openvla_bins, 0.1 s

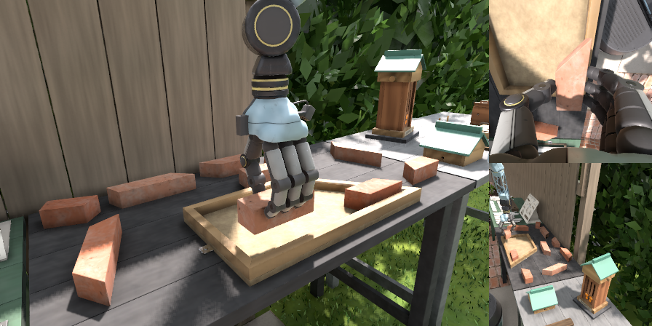R 49 57 563, 4 95 32, 56 24 -79, 48, tips 0 -37 176, 30 34 178, 0 34 178, -30 34 178. Base. Camera 363, -4 -94 -33

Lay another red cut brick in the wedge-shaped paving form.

127 133 129 128 129 127 55 128 128 128 128 128 128 128 128 128 128 128 128 128 128 128
